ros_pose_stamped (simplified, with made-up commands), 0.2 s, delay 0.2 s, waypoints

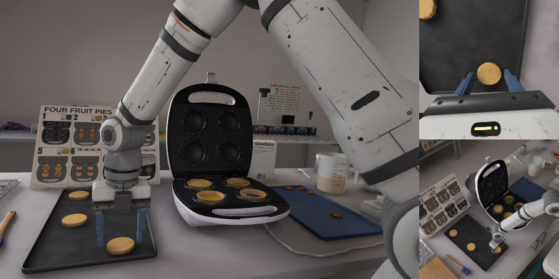R 455 314 24, 0 0 -100, -1 -100 0, 67. Base. Camera -102 352 327, 92 -37 -15, -36 -93 7
pose: {position: {x: 0.4552, y: 0.3143, z: 0.0244}, orientation: {x: -1.000, y: 0.005, z: -0.002, w: 0.002}}
gripper: {position: 0.0670}
base: {forward: 0.0000, left: 0.0000, turn_left: 0.000}

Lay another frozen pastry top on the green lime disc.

pose: {position: {x: 0.4545, y: 0.3138, z: 0.0203}, orientation: {x: -1.000, y: 0.005, z: 0.000, w: 0.006}}
base: {forward: -0.0006, left: 0.0000, turn_left: 0.000}
